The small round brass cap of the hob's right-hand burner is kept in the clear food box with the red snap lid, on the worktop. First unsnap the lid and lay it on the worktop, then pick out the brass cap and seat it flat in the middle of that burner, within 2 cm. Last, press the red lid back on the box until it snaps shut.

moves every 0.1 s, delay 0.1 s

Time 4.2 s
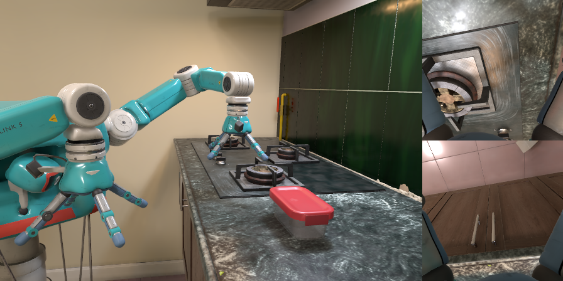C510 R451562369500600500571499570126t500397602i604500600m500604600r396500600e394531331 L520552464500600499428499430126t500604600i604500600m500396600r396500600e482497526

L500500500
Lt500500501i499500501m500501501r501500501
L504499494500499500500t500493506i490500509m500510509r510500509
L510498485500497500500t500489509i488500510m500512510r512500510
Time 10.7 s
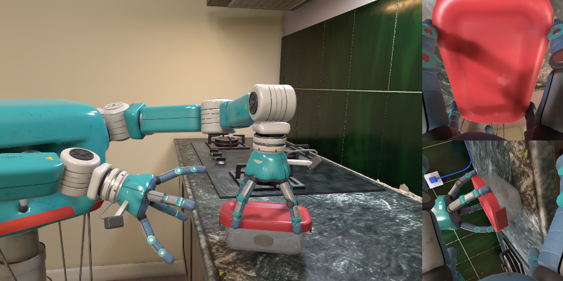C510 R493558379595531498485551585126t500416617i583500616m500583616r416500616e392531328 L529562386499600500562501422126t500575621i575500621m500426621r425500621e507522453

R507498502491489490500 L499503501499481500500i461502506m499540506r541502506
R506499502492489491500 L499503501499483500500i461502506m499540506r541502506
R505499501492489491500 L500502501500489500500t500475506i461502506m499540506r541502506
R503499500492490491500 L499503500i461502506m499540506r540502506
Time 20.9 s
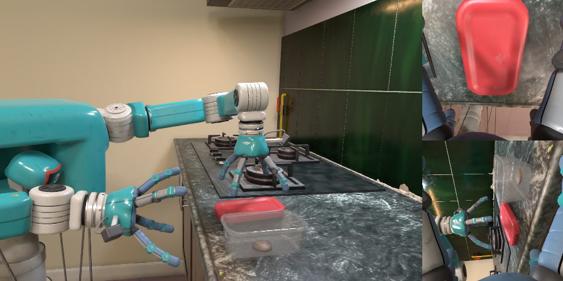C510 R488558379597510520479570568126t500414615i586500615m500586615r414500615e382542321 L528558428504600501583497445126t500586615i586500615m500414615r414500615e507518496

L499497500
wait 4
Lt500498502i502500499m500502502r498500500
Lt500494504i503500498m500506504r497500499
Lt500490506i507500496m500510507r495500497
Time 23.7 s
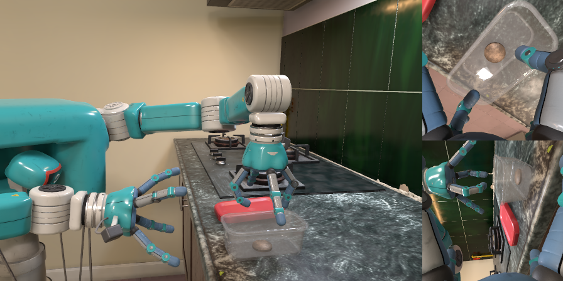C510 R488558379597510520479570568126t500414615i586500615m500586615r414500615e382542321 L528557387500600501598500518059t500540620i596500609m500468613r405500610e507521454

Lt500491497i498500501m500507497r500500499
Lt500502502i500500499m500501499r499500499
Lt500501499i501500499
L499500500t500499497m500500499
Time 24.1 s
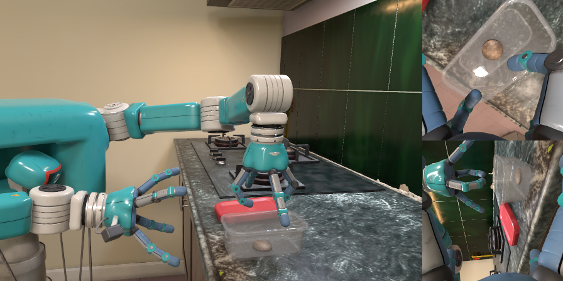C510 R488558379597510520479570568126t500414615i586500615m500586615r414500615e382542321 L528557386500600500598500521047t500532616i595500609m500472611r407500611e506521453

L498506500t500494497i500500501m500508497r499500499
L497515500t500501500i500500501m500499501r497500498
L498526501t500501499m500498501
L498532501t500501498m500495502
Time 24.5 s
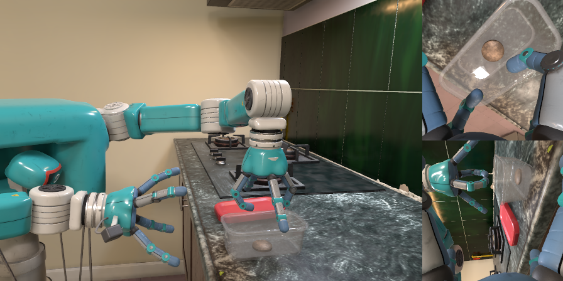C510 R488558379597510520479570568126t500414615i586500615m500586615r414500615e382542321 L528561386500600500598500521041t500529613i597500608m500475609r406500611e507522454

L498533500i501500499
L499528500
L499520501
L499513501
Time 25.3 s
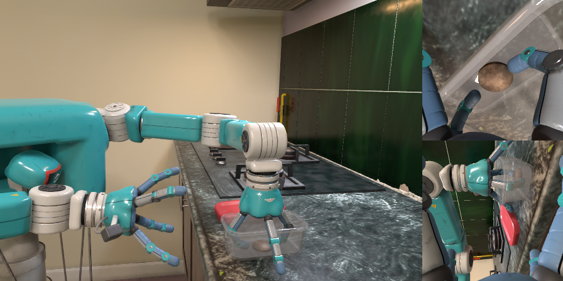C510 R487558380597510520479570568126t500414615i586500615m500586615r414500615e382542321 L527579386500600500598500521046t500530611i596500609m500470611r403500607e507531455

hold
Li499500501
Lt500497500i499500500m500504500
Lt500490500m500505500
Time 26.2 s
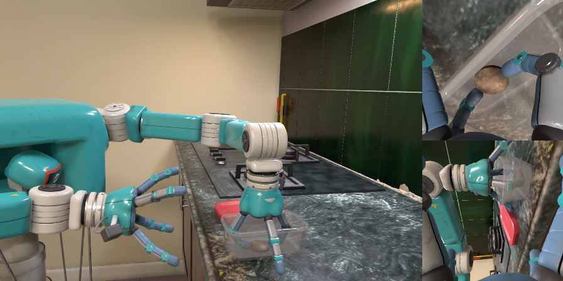C510 R487558380597510520479570568126t500414615i586500615m500586615r414500615e382543321 L527579386500600499598500520035t500523611i596500609m500474612r403500607e507532455

Lt500497498i498500502r505500504
Lr504500504
hold
L500505501r505500504
L500501501i497500502r504500503
L500495501
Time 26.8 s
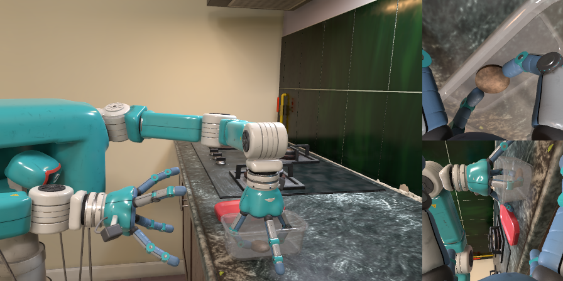C510 R487558380597510520479570568126t500414615i586500615m500586615r414500615e382543321 L527579386500600499598500520034t500523611i595500609m500476611r406500610e507532455

L500484501t500496499m500506498r504500503
L500472501t500495498i495500504m500507497r504500503
L499462500t500494497m500508496r505500503
L499457500t500493497i495500504m500509496r506500504
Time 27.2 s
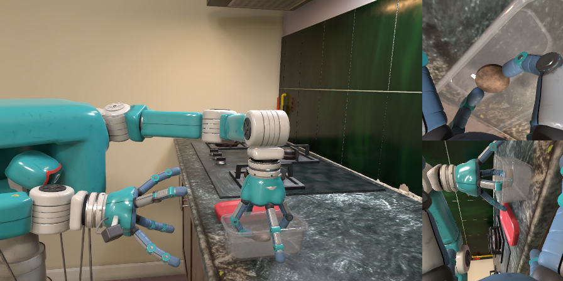C510 R488558379597510520479570568126t500414615i586500615m500586615r414500615e382542321 L527571386500600500598500520033t500523611i591500613m500476611r411500614e507529455

L500462501t500493496i494500504m500510495r506500504
L499473501t500492496i494500504m500511494
L499485501i495500503m500513493r505500503
Lt500491495i496500502r504500502
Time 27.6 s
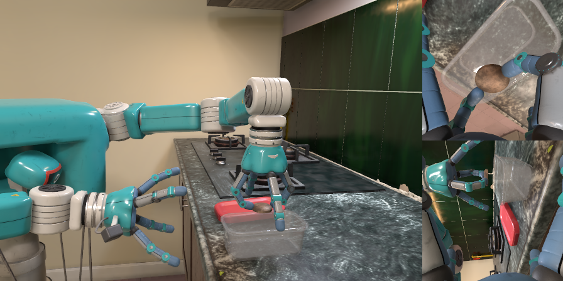C510 R488558379597510520479570568126t500414615i586500615m500586615r414500615e382542321 L527557386500600500598501520033t500522611i584500617m500476611r417500618e507521454

Lm500514492
Lt500490494i497500502m500515491r502500501
L500499502i497500502m500516491r502500501
L502499511500504500500
L504498522500509500500t500489493m500517490r503500502
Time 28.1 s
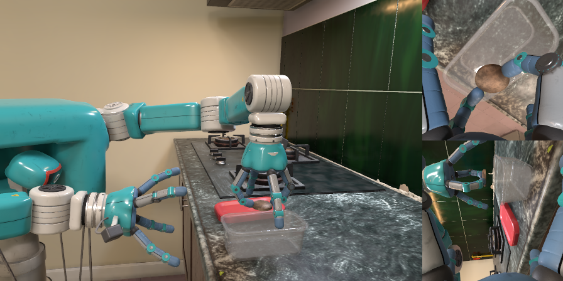C510 R488558379597510520479570568126t500414615i586500615m500586615r414500615e382542321 L527557386499600500598501519033t500522611i580500620m500476611r421500620e507521453

L506498536500511500500
L508498547500511500500
L510498554500511500500
L511498555500511500500
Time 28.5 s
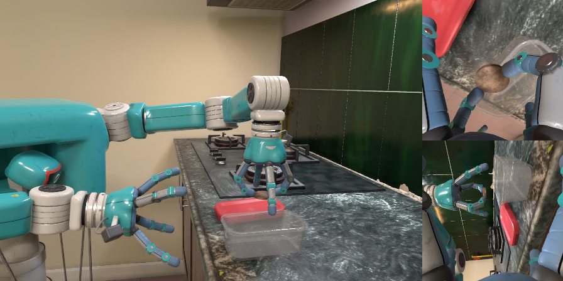C510 R488558379597510521479570568126t500414615i586500615m500586615r414500615e382542321 L531557403500600500600500503033t500522611i579500621m500476611r423500621e510521468

L511498556501511500500
L510497555501511500500
L510497556500511500500t500489494i499500500m500516491r501500500
L511498556500511501500
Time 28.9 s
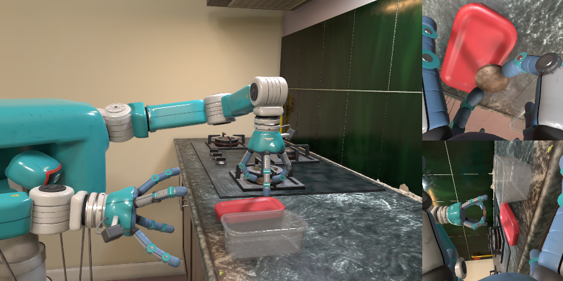C510 R488558379597510521479570568126t500414615i586500615m500586615r414500615e382542321 L536557430500600500599499484033t500522611i578500621m500476611r424500622e508519495

L511498555501511501500i498500501r501500500
L511498555501511500500
L511498556500511500500
L510498556500511500500
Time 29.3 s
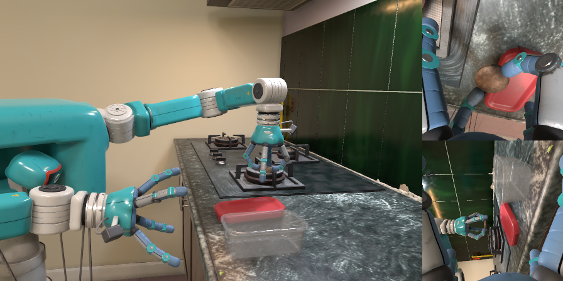C510 R488558379597510520479570568126t500414615i586500615m500586615r414500615e382542321 L540557451500600500595500470033t500522612i577500622m500476611r425500622e502515509

L510498556500511500500t500490494i499500500
L510498554501511500500
L510498553501511500500m500515492
L510498551500511500500
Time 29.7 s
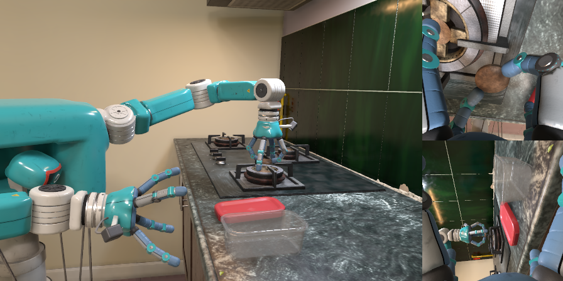C510 R488558379597510520479570568126t500414615i586500615m500586615r414500615e382543321 L545557475501600500589500455033t500522612i575500622m500476611r425500622e492509522

L508498541500511500500
L505498528500510500500
L502499515500506500500
L500498505
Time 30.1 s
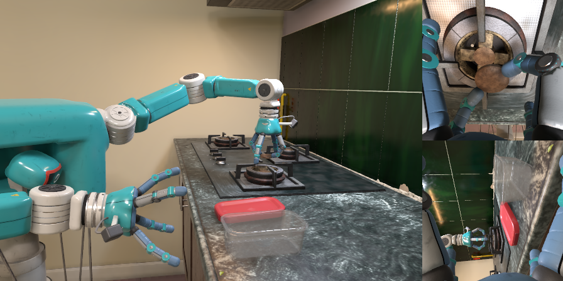C510 R488558379597510520479570568126t500414615i586500615m500586615r414500615e382543321 L548556490501600500581499442033t500522612i576500622m500476612r425500622e485503528

hold
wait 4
L500499500
hold
hold
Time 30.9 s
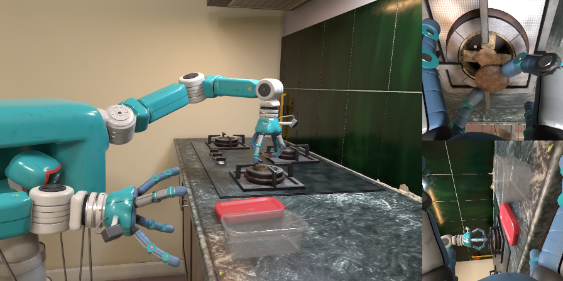C510 R488558379597510520479570568126t500414615i586500615m500586615r414500615e382542321 L548557490501600500581499442033t500522612i576500622m500476612r425500622e486503528

hold
L497505503
L496512505500501500500
L496519505
L497522504
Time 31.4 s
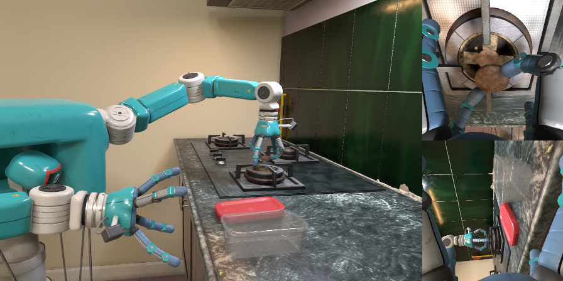C510 R488558379597510520479570568126t500414615i586500615m500586615r414500615e382542321 L547560491501600500581499441033t500522612i576500622m500476612r425500622e485503528

L498519502
L499513501
L499509501
L499507500
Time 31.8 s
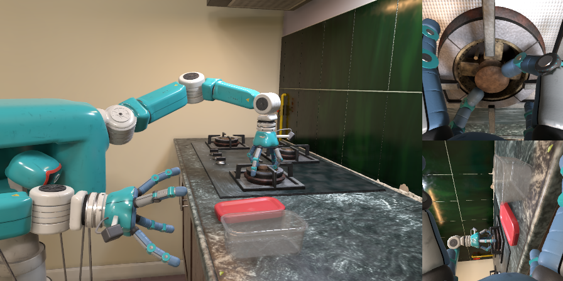C510 R488558379597510520479570568126t500414615i586500615m500586615r414500615e382542321 L547568492501600500581499441033t500522612i576500622m500476612r425500622e485503529

L499503500
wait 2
L500501500t500495497m500508496
L500500500t500501500m500501500
Lt500502500m500498500
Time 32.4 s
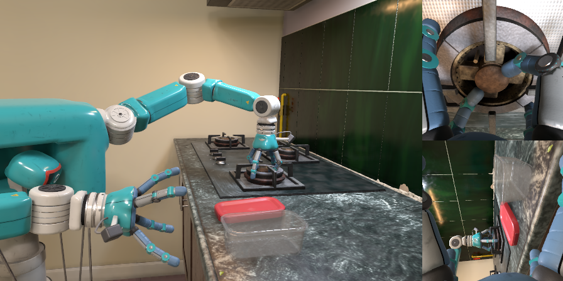C510 R488558379597510520479570568126t500414615i586500615m500586615r414500615e382543321 L547569492501600500581499441033t500522612i576500622m500476612r425500622e485504528

L500498500t500503500m500497500
L500497500m500497500
L500495500
L500489500t500502500
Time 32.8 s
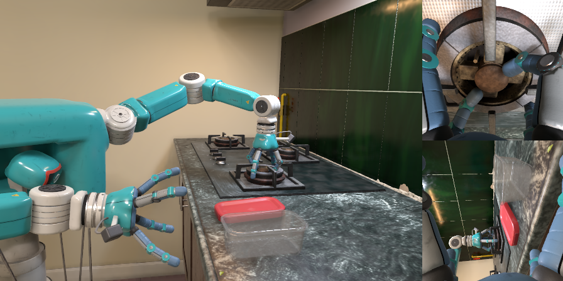C510 R488558379597510520479570568126t500414615i586500615m500586615r414500615e382543321 L547569492501600500581499441038t500524611i576500622m500473612r425500622e485503528

L499483500t500502500i509500495m500501500r491500495
L499477501i512500494r486500492
L500473501i512500493m500501499r486500492
L500474500i511500492r490500494
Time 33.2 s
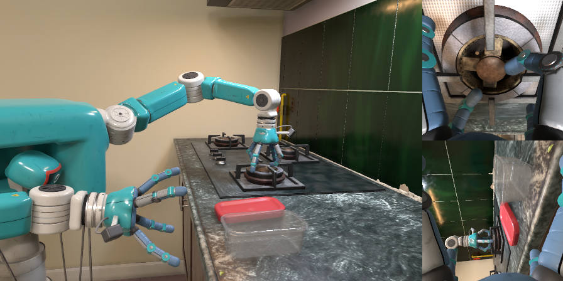C510 R488558379597510520479570568126t500414615i586500615m500586615r414500615e382542321 L547563492501600500581499441040t500526611i582500618m500473612r418500618e484502529

L500480500i509500493r492500494
L500489501i507500494r494500495
hold
Li502500498
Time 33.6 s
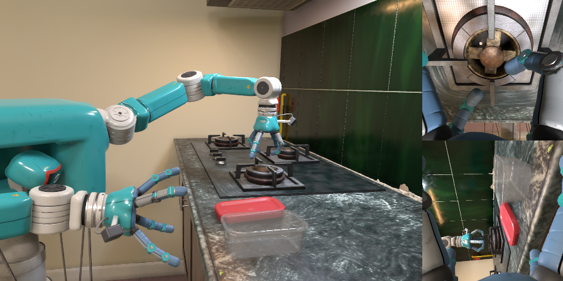C510 R488558379597510520479570568126t500414615i586500615m500586615r414500615e382542321 L547555492501600500581499441039t500526611i594500610m500474611r406500611e484502529

L499499500i502500499
Lr499500499
Lt500510506i502500499m500490507r498500498
Lt500537511i504500496m500462511r495500495
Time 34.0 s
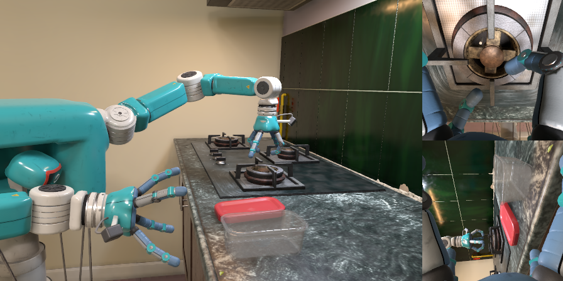C510 R488558379597510520479570568126t500414615i586500615m500586615r414500615e382542321 L547555492501600500581499441040t500527612i597500608m500474611r404500609e484502529

Lt500560501i506500493m500435498r492500492
Lt500563484i508500492m500434481r492500492
Lt500542478i506500493m500456477
Lt500520484m500480483
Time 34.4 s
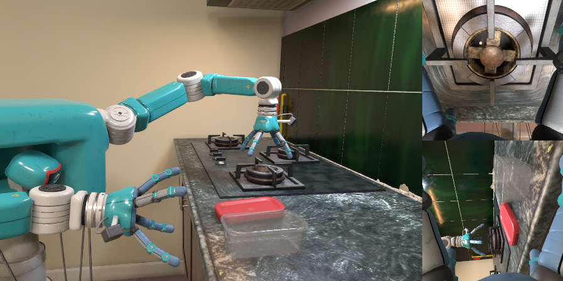C510 R488558379597510520479570568126t500414615i586500615m500586615r414500615e382542321 L547555492501600500581499441126t500592612i602500602m500406611r398500603e484502529

Lt500507492
Lt500503496
L499499499t500499502i497500504m500504505r503500504
L497499491500499500500t500489509i488500510m500513510r512500510
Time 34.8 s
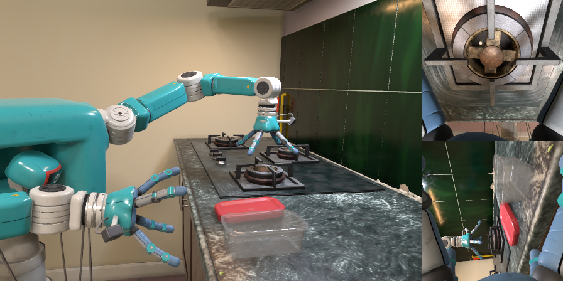C510 R488558379597510520479570568126t500414615i586500615m500586615r414500615e382542321 L547555492501600500581499441126t500604600i603500601m500397601r397500601e484502529

L493499480t500489509i488500510m500512510r512500510
L489499467500499499500t500494505i497500503m500502502r503500503
L486498458t500495503i493500506m500505504r507500506
L484498451500499499500t500500499i497500501m500503501r503500501
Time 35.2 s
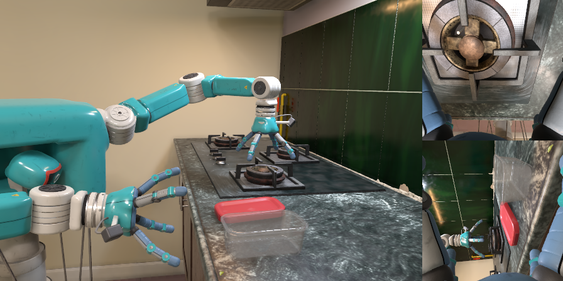C510 R488558379597510520479570568126t500414615i586500615m500586615r414500615e382542321 L543555481501600500582499442126t500594609i595500609m500405609r405500609e486503527

L483499449500499498500t500499500i498500501m500502501r503500501
L483499449t500498501i503500498r497500498e521513478
L483499448500499499500t500490507i491500506m500510506r509500506
L483501448500499499500t500498502i499500500m500501500r501500500
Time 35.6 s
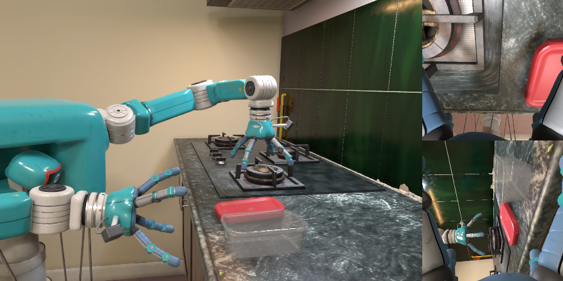C510 R488558380597510520479570568126t500414615i586500615m500586615r414500615e382543321 L536555459503600501582498443126t500592610i593500611m500408611r408500611e494509520

L483505450500499499500t500498502i495500503m500505504r507500504
L484506452t500504498i504500497m500496497r496500497
L485508455500499499500
L488508464
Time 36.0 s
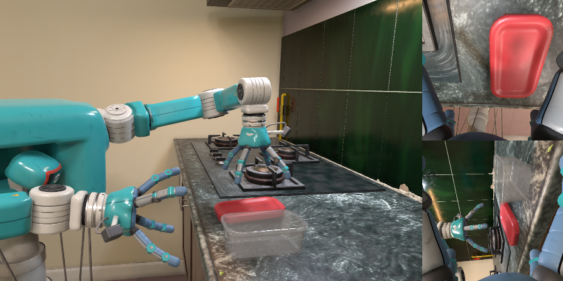C510 R488558379597510520479570568126t500414615i586500615m500586615r414500615e382542321 L529558435505600502583497445126t500590612i590500613m500411613r411500613e505518502

L491505475500500499500
L495502488m500499499
hold
hold
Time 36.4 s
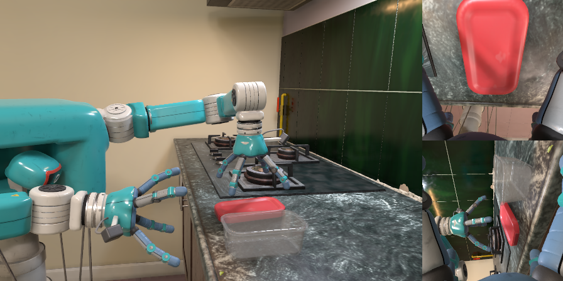C510 R488558379597510520479570568126t500414615i586500615m500586615r414500615e382542321 L527560428505600502583497445126t500591611i591500612m500410612r409500612e507520496

hold
hold
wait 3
L498508502t500495504i497500502m500504503r504500503
L497518502
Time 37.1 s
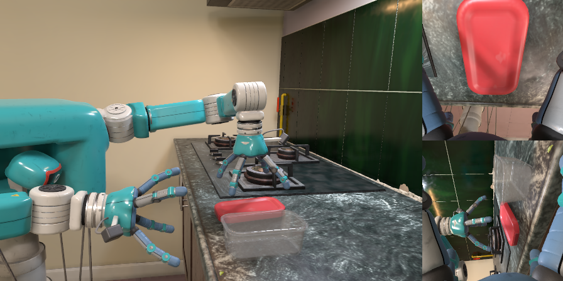C510 R488558379597510520479570568126t500414615i586500615m500586615r414500615e382543321 L527560428505600502583496445126t500591611i591500612m500410612r409500612e507520496

L498527502499500500500i497500502
L498531501t500498501i498500502r503500502
L498526501i497500502r502500501
L499517500i498500501
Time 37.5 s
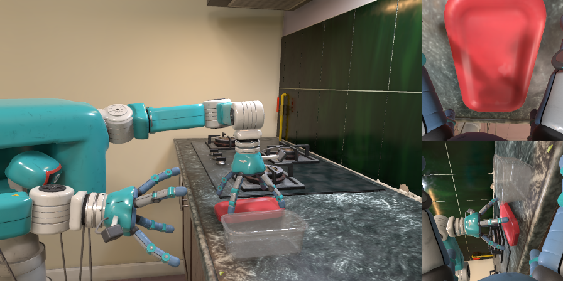C510 R488558379597510520479570568126t500414615i586500615m500586615r414500615e382543321 L526573429505600501583496445126t500586615i588500614m500413614r413500615e507523498

L499508501
L499502501
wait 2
Lt500492506i491500506m500508506r508500506
Lt500488508i488500508m500512508r512500508
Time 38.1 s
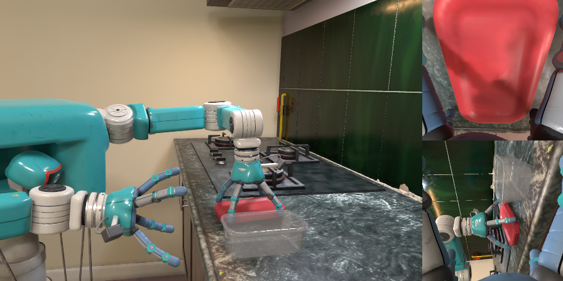C510 R488558379597510520479570568126t500414615i586500615m500586615r414500615e382542321 L526576429505600501583496445126t500585615i586500615m500414615r415500615e507525499

Lt500487507i488500507m500513508r513500507
Lt500490503i492500503m500514505r512500504
Lt500497501i490500504m500508503r511500505
Lt500487504i474500508m500523507r527500508
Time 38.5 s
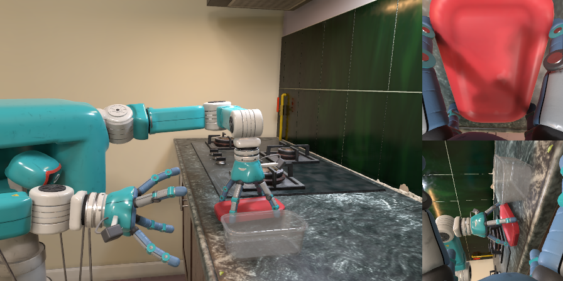C510 R488558379597510520479570568126t500414615i586500615m500586615r414500615e382543321 L526576429505600501583496445126t500576621i578500620m500424621r422500620e507525499

Lt500476506i458500508m500539507r544500508
Lt500472506i454500506m500543506r548500506
Li455500506r548500506
Lm500538505
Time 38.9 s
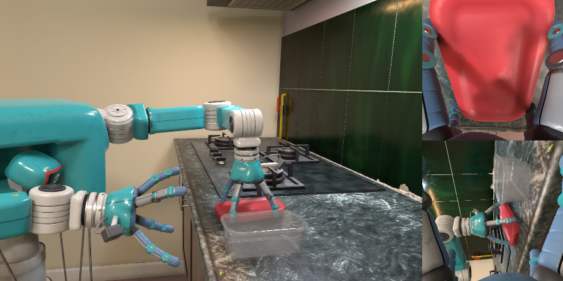C510 R488558379597510520479570568126t500414615i586500615m500586615r414500615e382543321 L526576429505600501583496445126t500574622i575500621m500429623r424500621e507525499

Li456501506r547501506
Li456501506m500537505r547501506
L501494500
L501485500i456501506r547501506
L500471499i456502505m500529503r543502504
L500457498499500500500i456502506m500528503r543502505
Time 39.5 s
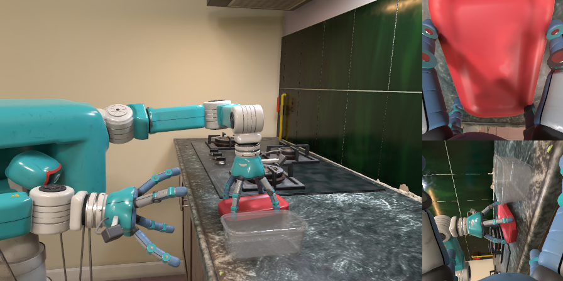C510 R488558379597510520479570568126t500414615i586500615m500586615r414500615e382543321 L526570428505600501583496445126t500574622i575500621m500434625r427500623e507523498

L500456487498500500500t500472505i456503505r543503504e502485485
L502467469497500502500i456504505r543504504
L503482454496501503500i456504505m501527503r543504504
L503494447495501503500i456505505m501527503r543505504
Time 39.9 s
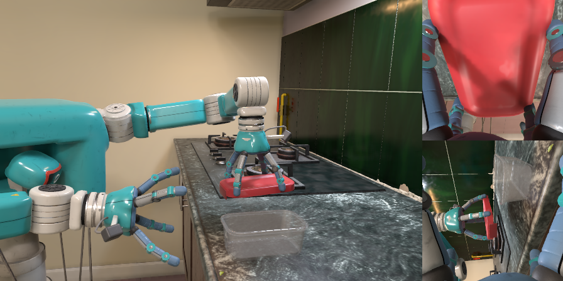C510 R488558379597510520479570568126t500414615i586500615m500586615r414500615e382543321 L527556419503600497583496445126t500574622i575500621m500434625r428500623e508519492

L503500447495500502500i455505505m501527503r543505504
L502502448495500502500t500471506i455506505m501526503r543506504
L502501455495501503500i455506505m501526503r543506504
L502501466494501503500i455507505m501525503r543507504
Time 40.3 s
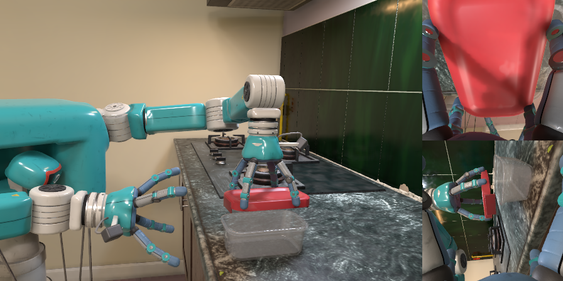C510 R488558379597510520479570568126t500414615i586500615m500586615r414500615e382542321 L529557396499600491583496444126t500575622i575500621m500434625r428500623e510522471

L501500480i455507505m501525503r543507504
L500498493498500500500i455507505m501524503r543508504
L499498499t500470506i454508505m502524503r543508504
L499498501499500500500i454508505m502523503r543508504
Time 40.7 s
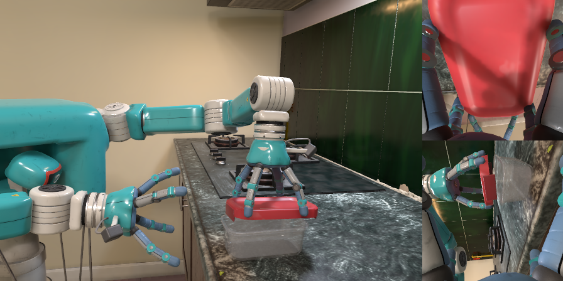C510 R488558379597510520479570568126t500414615i586500615m500586615r414500615e382542321 L529557388496599486583495444126t500575622i575500621m500434625r428500623e509523462

Li454508505m502522503r543509504
L497498501499502500500i454509505m502522503r543509504
L492497501498505499500i454509505m502521503r542509504
L491498501498505500500t500469506i454509505m502521503r542509504
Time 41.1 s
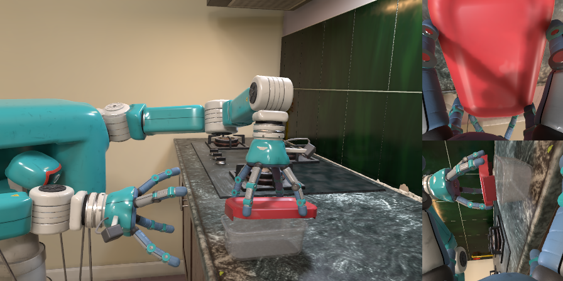C510 R488558379597510520479570568126t500414615i586500615m500586615r414500615e382543321 L528557388496599485581494442126t500574622i575500621m500434625r428500623e509523463

L495503501499503502500i454510505m502520503r542510504
L499507501499501502500i453510505m502520503r542510504
L499507500i453510504m502519503r542510504
L496504499i453510504m502519503r542511504
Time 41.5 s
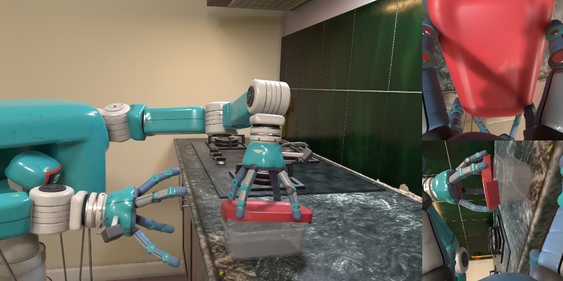C510 R488558379597510520479570568126t500414615i586500615m500586615r414500615e382543321 L527559388494598483579494439126t500574622i575500621m500433624r428500623e509525465

L491501499i453511504m502518503r542511504
L491500499501500498500i453511504m503517503r541511504
L493501498501500495500t501468506i453511504m503517503r541511504
L495501496501500494500t501468506i453511504m503516503r541512504
